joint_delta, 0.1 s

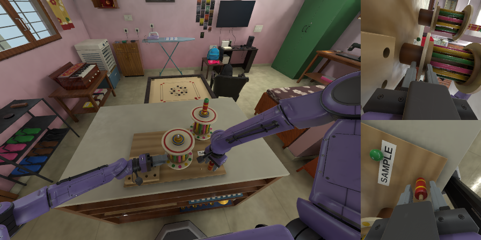R joints 138 28 18 127 -59 -41 131, 389 -212 55, 0 0 -100, -87 -50 0, 42. L joints 56 56 87 107 9 -31 -29, 442 25 80, 16 -98 -14, 2 -14 99, 24. Torso joints 782. Base. Camera 131 -12 661, 71 -10 -70, -14 -99 0

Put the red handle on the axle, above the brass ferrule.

R500500500500500500500460 B500500500
